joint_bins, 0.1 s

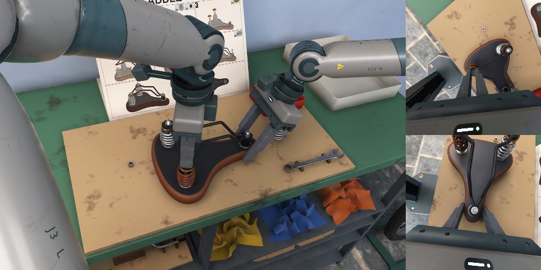R joints 109 45 -113 109 -66 56 -35, 578 -142 34, 0 42 -91, 100 0 0, 54. L joints 137 11 -129 107 134 -59 131, 519 30 131, 0 0 -100, 90 -43 0, 12. Torso joints 591. Base. Camera 109 207 676, 61 -31 -73, -38 -92 8

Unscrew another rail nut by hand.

128 128 128 128 128 128 128 88 128 129 128 128 128 128 128 0 128 128 128 128
